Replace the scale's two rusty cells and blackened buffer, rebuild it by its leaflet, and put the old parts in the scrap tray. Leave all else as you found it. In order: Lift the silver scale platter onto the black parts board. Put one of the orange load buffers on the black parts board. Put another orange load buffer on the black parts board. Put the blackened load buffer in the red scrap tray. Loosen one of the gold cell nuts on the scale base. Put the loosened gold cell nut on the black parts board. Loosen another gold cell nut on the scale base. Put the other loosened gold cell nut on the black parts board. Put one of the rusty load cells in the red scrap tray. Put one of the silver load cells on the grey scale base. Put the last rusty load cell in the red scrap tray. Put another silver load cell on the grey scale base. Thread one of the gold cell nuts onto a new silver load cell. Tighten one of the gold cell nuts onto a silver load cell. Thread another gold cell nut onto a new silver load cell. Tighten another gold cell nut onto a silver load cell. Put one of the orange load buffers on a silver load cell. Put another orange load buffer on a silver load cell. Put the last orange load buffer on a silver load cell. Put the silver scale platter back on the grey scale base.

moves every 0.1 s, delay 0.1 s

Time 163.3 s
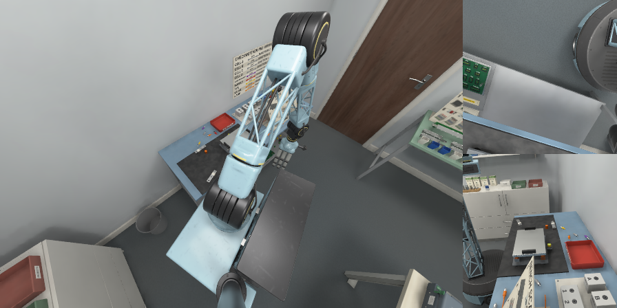C555 R588715399500600500451500413153t500408676i530590678m500590678r470590678e547541373

hold
B500500502
B500500509
B500500518
B500500528
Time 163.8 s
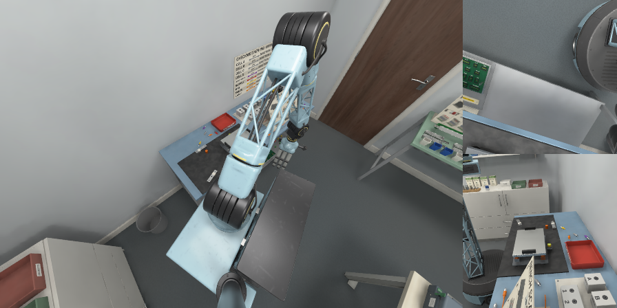C555 R588715399500600500451500413153t500408676i530590678m500590678r470590678e547541373

R499500500 B500500536
B500500545
R499500500 B500500553
B500500560
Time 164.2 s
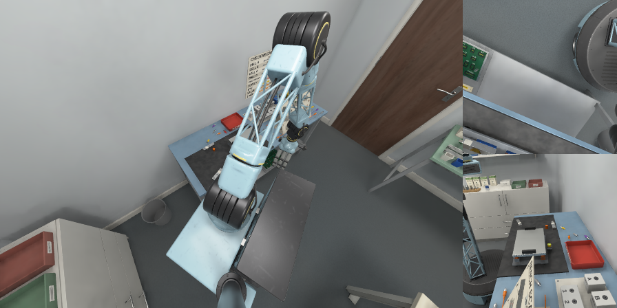C555 R588715399500600500451500413153t500408676i530590678m500590678r470590678e547541373

R499499501 B500500566
B500500572
B500500576
R499500500 B500500579
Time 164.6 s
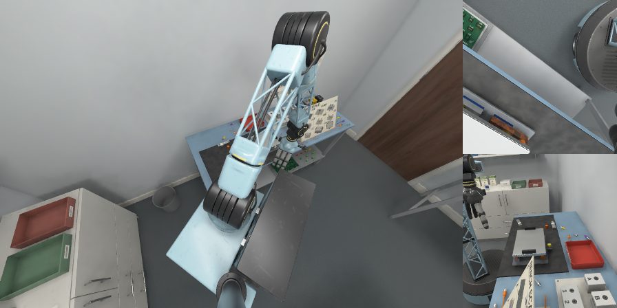C555 R588714399500600500451500413153t500408676i530590678m500590678r470590678e547541373

B500500582
B500500583
B500500583
B500500582
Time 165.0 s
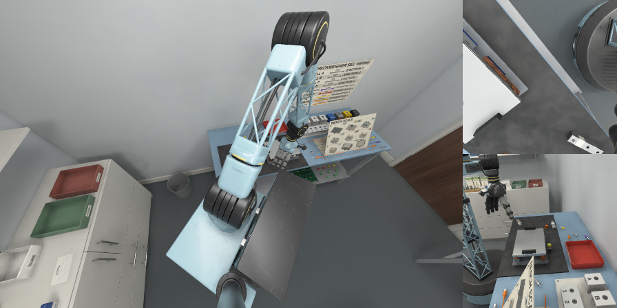C555 R588715399500600500451500413153t500408676i530590678m500590678r470590678e547541374

B500500580
B500500576
B500500572
B500500567
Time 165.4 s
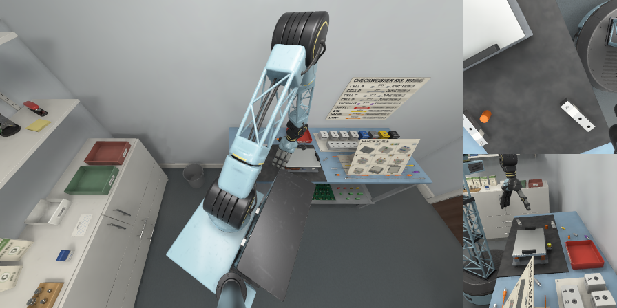C555 R588715399500600500451500413153t500408676i530590678m500590678r470590678e547541374

B500500560
B500500553
R501500499 B500500546
B500500538
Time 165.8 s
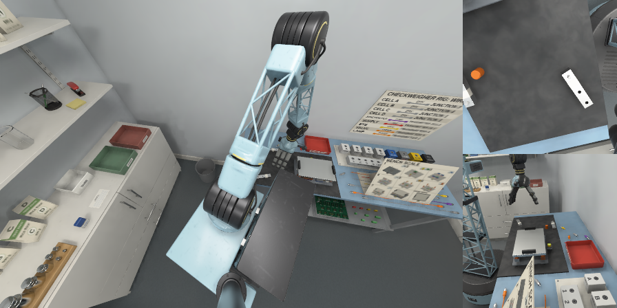C555 R588715399500600500451500413153t500408676i530590678m500590678r470590678e547541374

B500500528
B500500519
R501500499 B500500510
B496500505
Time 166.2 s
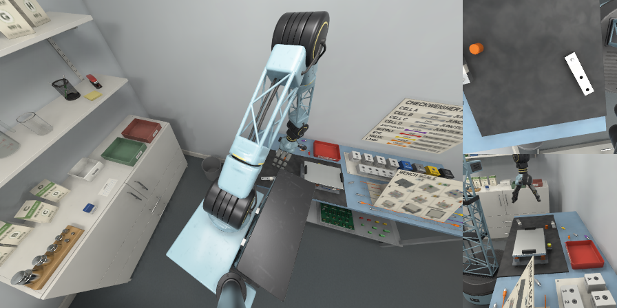C555 R588715399500600500451500413153t500408676i530590678m500590678r470590678e547541374

B488500505
B477500509
B465500514
B455499519
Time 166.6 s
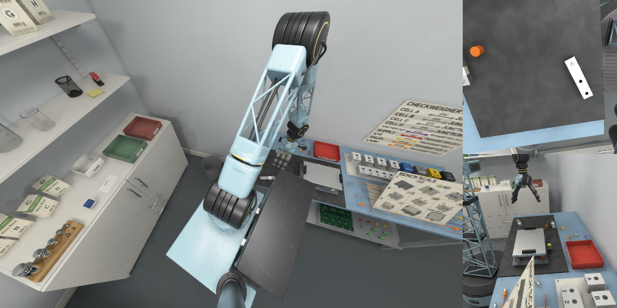C555 R589715399500600500451500413153t500408676i530590678m500590678r470590678e548541373

B446499523
B439499525
R500500500 B433498527
B429498531
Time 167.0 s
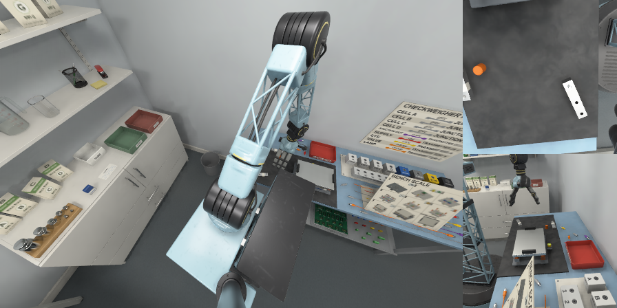C555 R589715399500600500451500413153t500408676i530590678m500590678r470590678e547541373

B428498530
B429498529
B432498528
B436499526
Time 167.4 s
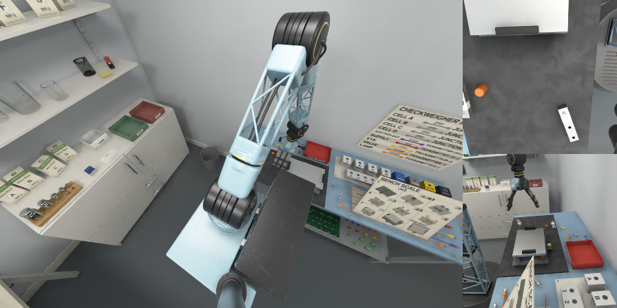C555 R588715399500600500451500413153t500408676i530590678m500590678r470590678e547541374

B443499523
B452499521
B462499517
R499499500 B472500511
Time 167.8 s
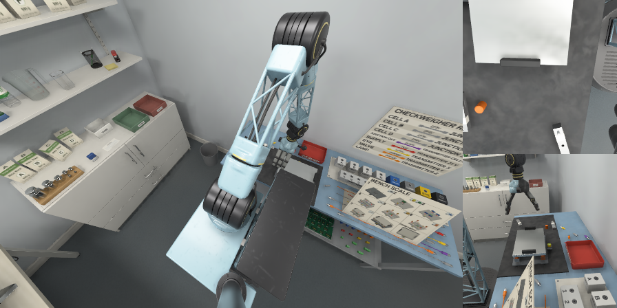C555 R588715399499600500451500413153t500408676i530590678m500590678r470590678e547541374

R500500500 B484500506
B494500501
B499500494
B501500484
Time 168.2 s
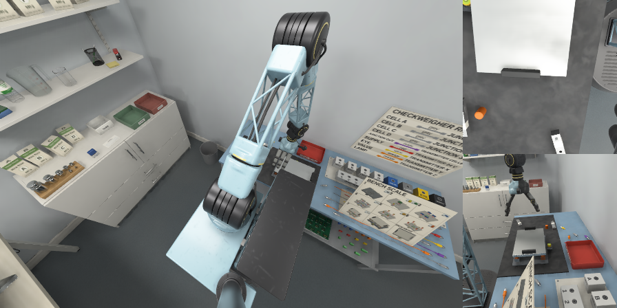C555 R588715399500600500451500413153t500408676i530590678m500590678r470590678e548541373

B501500475
B500500466
R500499500 B500500458
R501499499 B500500450
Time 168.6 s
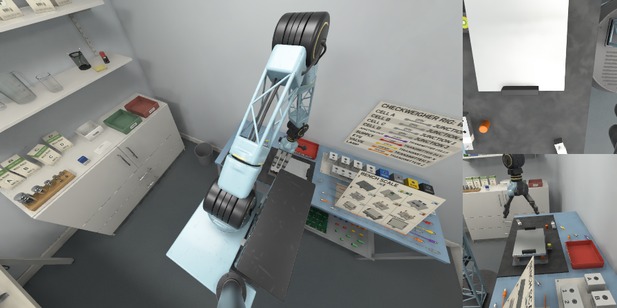C555 R589715399500600500451500413153t500408676i530590678m500590678r470590678e547541373

B501500443
R500500499 B500500436
B500500430
B500500426
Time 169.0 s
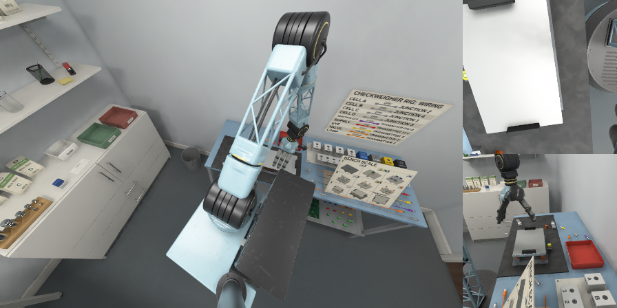C555 R589715398500600500451500413153t500408676i530590678m500590678r470590678e547541373

R501500499 B500500422
B500500419
B500500417
B500500417
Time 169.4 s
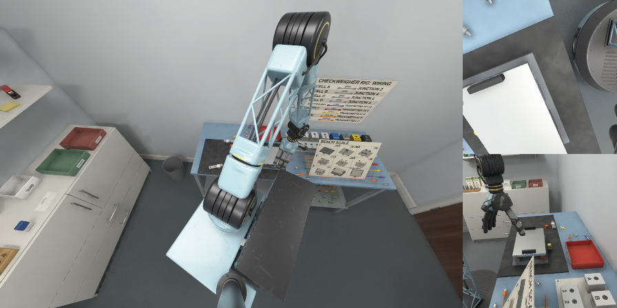C555 R589715398500600500451500413153t500408676i530590678m500590678r470590678e547541373

B500500417
B500500418
B500500420
B500500423
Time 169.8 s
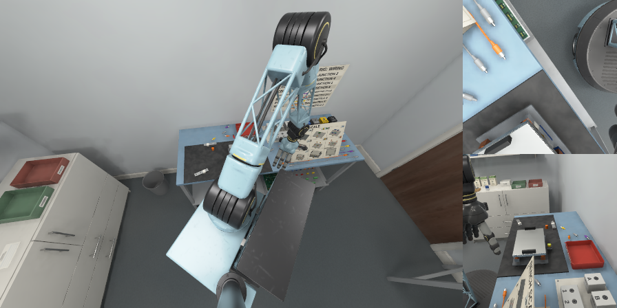C555 R589715398500600500451500413153t500408676i530590678m500590678r470590678e547541373

B500500427
B500500433
B500500439
B500500446
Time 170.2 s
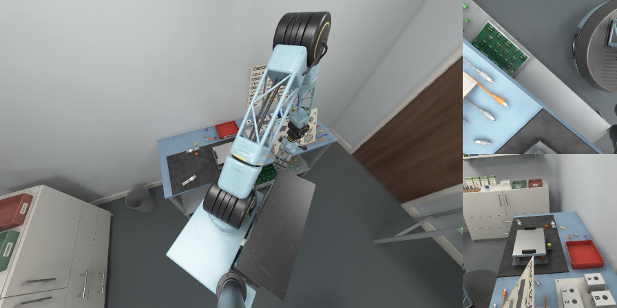C555 R589715398499600500451500413153t500408676i530590678m500590678r470590678e547541373

B500500453
R499500501 B500500461
B500500470
B500500479
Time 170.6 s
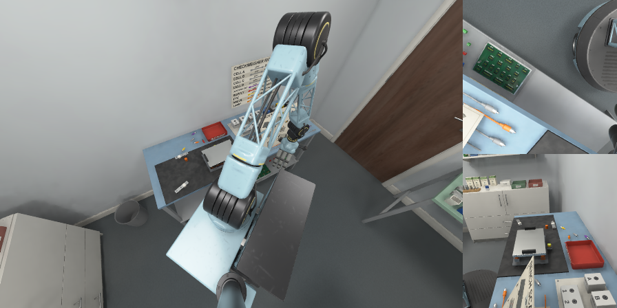C555 R589715399499600500451500413153t500408676i530590678m500590678r470590678e547541373

B500500488
R499500500
hold
hold
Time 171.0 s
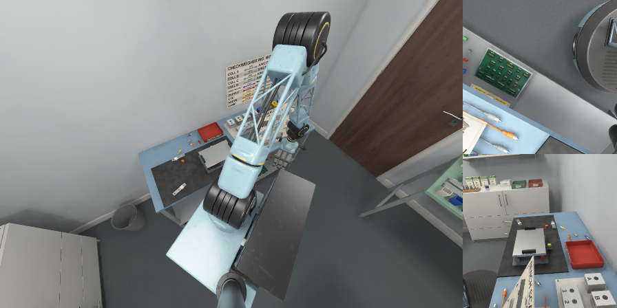C555 R589715399500600500451500413153t500408676i530590678m500590678r470590678e547541373

hold
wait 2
R500499500e497501498
Re495502496
Re493503495
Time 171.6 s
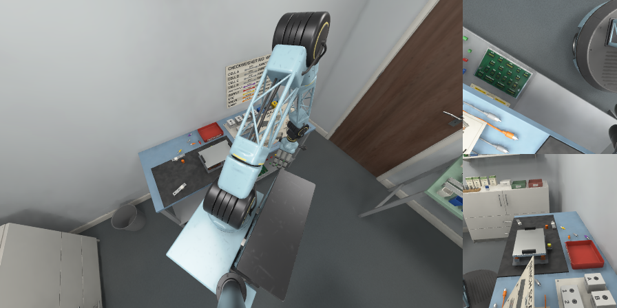C555 R589714399500600500451500413153t500408676i530590678m500590678r470590678e546540373

Re492504495
Re490505494
Re489506492
Re488507491
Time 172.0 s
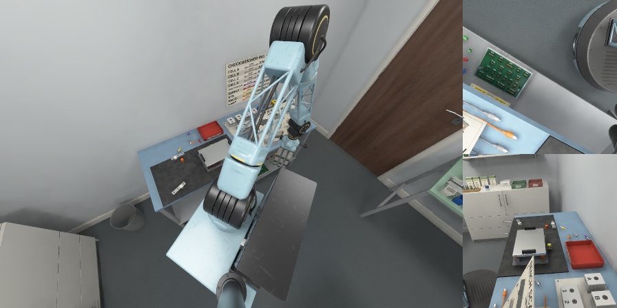C555 R588708399500600500451500413153t500408676i530590678m500590678r470590678e543537370

R500499499e488508491
Re488508491
Re489509491
Re489509490
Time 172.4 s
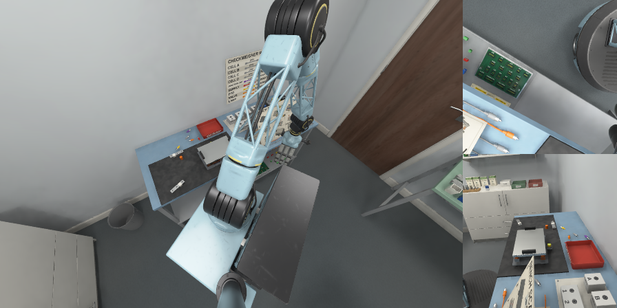C555 R589699399500600500451500413153t500408676i530590678m500590678r470590678e538531366

R500500500e489510490
Re488510490
Re489511490
R500500500e490510491
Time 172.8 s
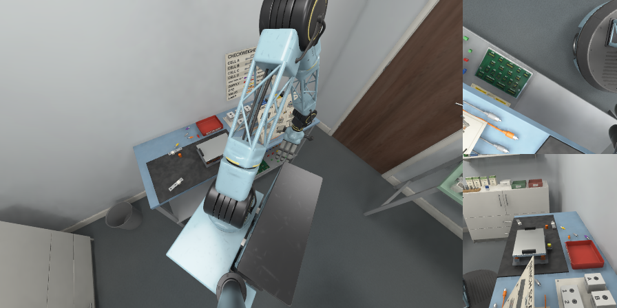C555 R589691399500600500451500413153t500408676i530590678m500590678r470590678e534527362

Re492509492
Re494507494
R500501500
Re498504498
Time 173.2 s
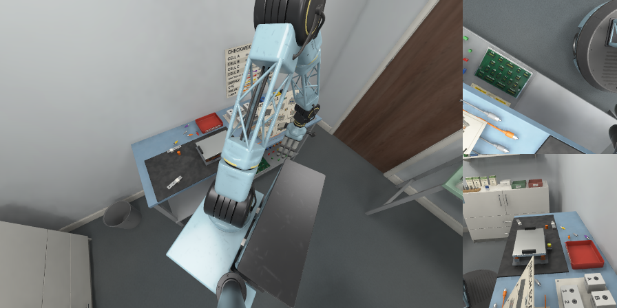C555 R589684399500600500451500413153t500408676i530590678m500590678r470590678e531523359

hold
hold
hold
hold
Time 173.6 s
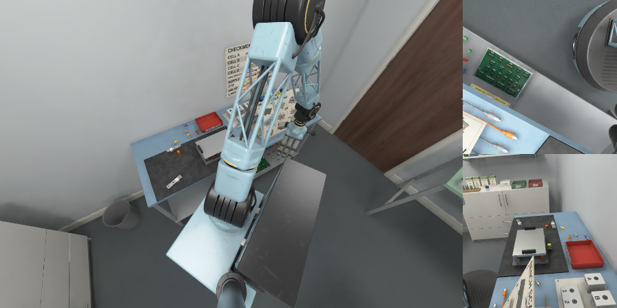C555 R589683399500600500451500413153t500408676i530590678m500590678r470590678e531522359

R490500505500499500500t500501500i500499500m500499500r500499500
R478500512501496500500t500505500i500495500m500495500r500495500
R461500520502487499500t500508500i500492500m500492500r500492500
R450500525503477498500t500510500i500490500m500490500r500490500
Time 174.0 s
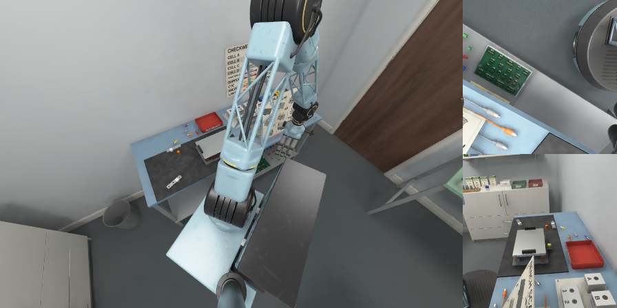C555 R583683402500600501454501411152t500411676i530586679m500586679r470586679e527521359

R443500529506464498500t500510499i500490499m500490499r500490499e489490489
R442500529508455499500t500509499i500490499m500490499r500490499e502490484
R448500526509450501500t500507500i500490500m500490500r500490500e514493483
R452500524508449502500t500506500i500490500m500490500r500490500e522497485
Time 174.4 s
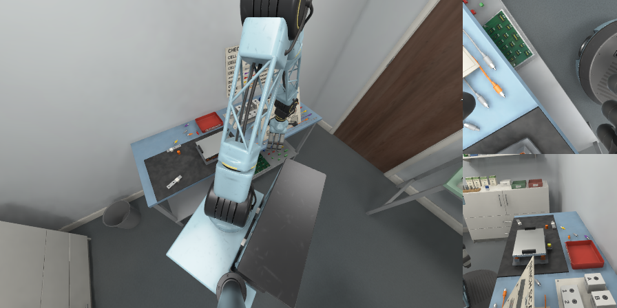C555 R560684413500600509505509401126t500423676i530573678m500573678r470573678e525518354

R457500523508450504500t500507500i500489500m500489500r500489500e530502488
R461500522507452505500t500508500i500489500m500489500r500489500e534505492
R461500522507451507500t500508499i500489500m500489500r500489500e537510498
R459500523506449508500t500508499i500489500m500489500r500489500e538516504
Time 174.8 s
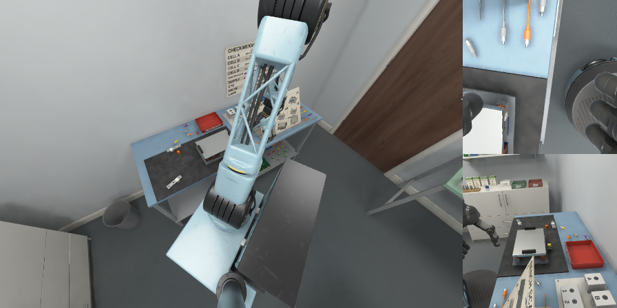C555 R543684422487598514567519428106t500431676i530559678m500559678r470559678e536520352

R456500525505447510500t500509500i500489500m500489500r500489500
R455500527503447511500t500510500i500489500m500489500r500489500
R451501530501448511500t500510500i500489500m500489500r500489500
R446502532499449510500t500510500i500489500m500489500r500489500e515538542
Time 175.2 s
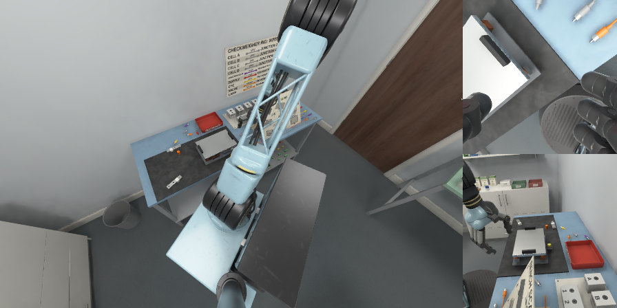C555 R524683432469595502595532493082t500441676i530546678m500546678r470546678e546529360

R444506531499456508500t500510500i500488500m500488500r500488500e505540545
R448512529499467506500t500511500i500488500m500488500r500488500e496539545
R460518521499479504500t500511500i500488500m500488500r500488500
R476522513499489502500t500512500i500495500m500495500r500495500
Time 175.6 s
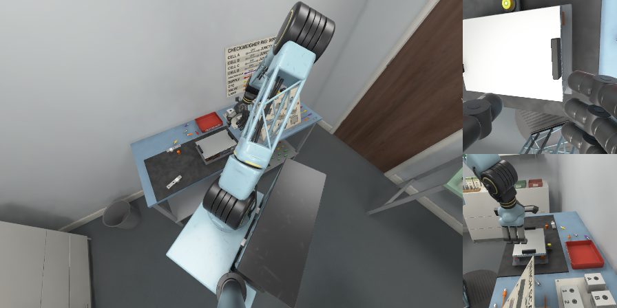C555 R503686444464591481580541543056t500453676i530532678m500532678r470532678e545544378

R490518505t500512500i500495500m500495500r500495500
R497509500t500512500i500496500m500496500r500496500
Rt500512500
Rt500505498i500497499m500497499r500497499
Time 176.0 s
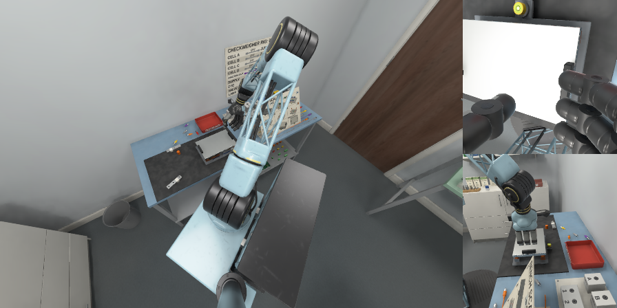C555 R498692446465591477577542548036t500466676i530525678m500525678r470525678e545548382

R500500500t500516494i500490497m500490497r500490497
R501502500t500502500i500500501m500500501r500500501
R502507500t500503500i500500501m500500501r500500501
R504516500t500511498i500496499m500496499r500496499
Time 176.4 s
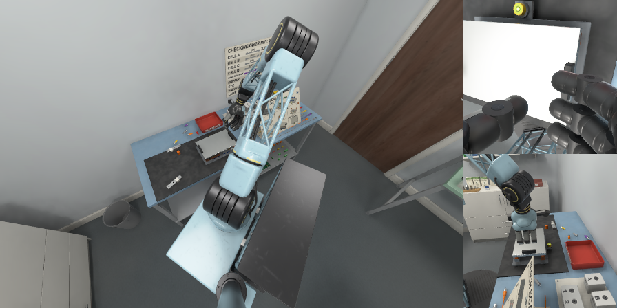C555 R498693446464591478577542547022t500476674i530521677m500521677r470521677e545549382

R505529499t500499501i500503500m500503500r500503500
R505539499500501501500t500496502e510525515
R503540499i500505501m500505501r500505501e510527515
R502535500t500499502i500499501m500499501r500499501e507523513
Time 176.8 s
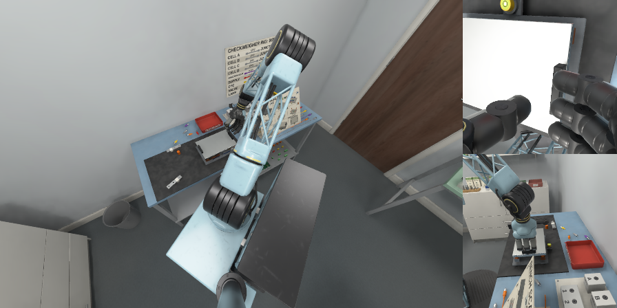C555 R500705446463590478577543547024t500476675i530523678m500523678r470523678e548558388

R500525499t500504500i500496500m500496500r500496500e502516510
R500515499t500505500i500495500m500495500r500495500e501509506
R500507500t500505500i500495500m500495500r500495500e500504502
R500502500t500505500i500495500m500495500r500495500e500501500
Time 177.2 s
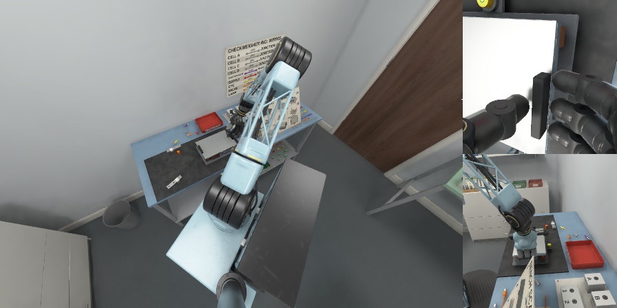C555 R501714445463590478577543547018t500478676i530520678m500520678r470520678e549563391

Rt500499500i500495500m500495500r500495500
Rt500499500i500499500m500495500r500495500
Rt500510496i500496498m500496498r500496498
Rt500526488i500489495m500489495r500489495
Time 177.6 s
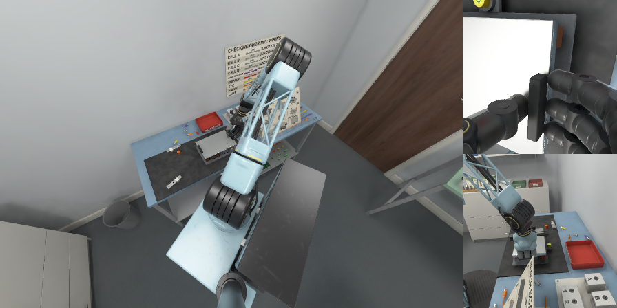C555 R500715446463591478578542547013t500479676i530516678m500515678r470515678e549563390

R499500499t500538479i500481492m500482492r500482492
Rt500538478i500480491m500480491r500480491
hold
hold
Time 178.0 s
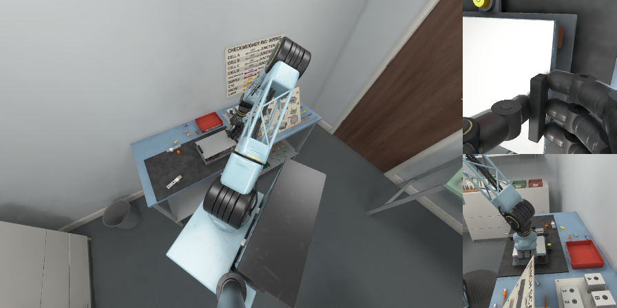C555 R500715445464591479578542547009t500482675i530515677m500515677r470515677e548562391

R501499500498500503500
R501497501497500505500
R501495501497500506500
R500492500497500505500
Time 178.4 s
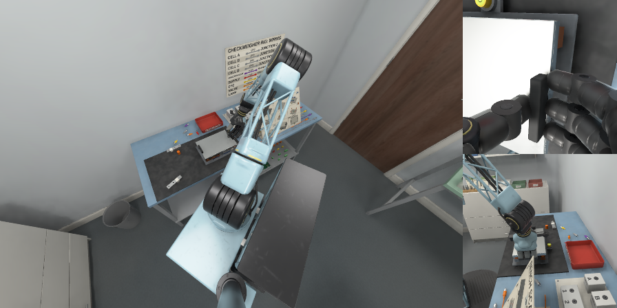C555 R500714445461589477576545546010t500482675i530515677m500515677r470515677e550564390

R498486499
R495482497
R483481491
R469485484498500503500e494489496
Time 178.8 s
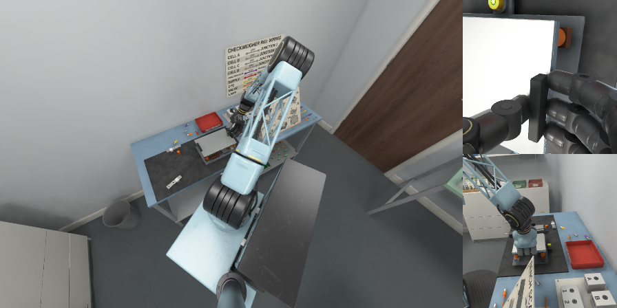C555 R496708443460589476576546546010t500482675i530515677m500515677r470515677e549560388

R457491479e490491499
R453496477498500503500e487493502
R452498476e484494503
R451498475e484495503
